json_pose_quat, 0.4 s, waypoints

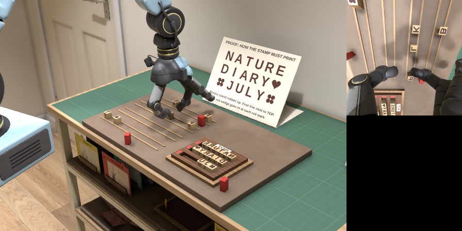R 590 -166 68, 3 -2 -100, 96 -29 4, 27, tips 0 -26 158, 30 124 157, 0 24 160, -30 123 159. Camera -443 -854 695, 74 49 -46, 53 -84 -5
{"arm": {"position": [0.590, -0.166, 0.068], "rotation": [0.017, 0.804, 0.595, 0.006], "gripper": 0.027, "thumb": [0.000, -0.026, 0.158], "index": [0.030, 0.124, 0.157], "middle": [0.000, 0.024, 0.160], "ring": [-0.030, 0.123, 0.159]}}

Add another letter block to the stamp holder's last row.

{"arm": {"position": [0.627, -0.124, 0.057], "rotation": [0.018, 0.803, 0.596, 0.009], "gripper": 0.028, "ring": [-0.030, 0.125, 0.157]}}
